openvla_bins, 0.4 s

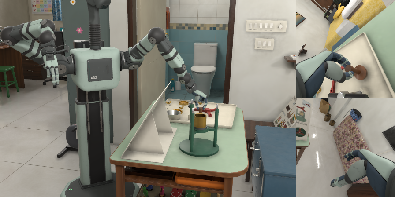R -408 -78 1431, 1 96 28, 32 26 -91, 74, tips 13 -4 105, 20 83 105, 5 83 105, -8 34 55. L 304 54 1880, 0 96 29, -99 4 -17, 17, tips 13 -24 104, 20 -53 105, 5 -54 105, -8 -34 51. Base. Camera 678, 0 -96 -29

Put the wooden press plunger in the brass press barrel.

128 128 128 128 128 128 235 128 128 128 128 128 128 128 128 128 128 128 128 130 103 97 128 134 130 9 128 126 127 128 128 128 128 128 128 128 127 126 128 128 128
